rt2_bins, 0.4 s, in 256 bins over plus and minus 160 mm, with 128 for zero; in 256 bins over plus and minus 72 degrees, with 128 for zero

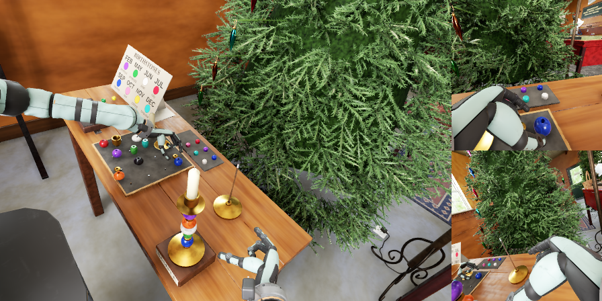R 432 -174 184, 0 93 -37, 100 0 0, 61, tips 13 -11 103, 13 89 104, 5 36 63. L 541 261 47, 12 -66 -75, -98 -18 0, 29, tips 13 -11 105, 13 -67 105, 5 -37 63. Base. Camera 172 -323 662, 56 52 -64, 76 -63 15

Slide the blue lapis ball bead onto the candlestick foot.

0 128 128 128 128 128 128 64 128 128 128 128 128 128 128 128 128 129 122 121 128 128 128 164 128 128 128 128 128 128 128 128 128 128 128 128
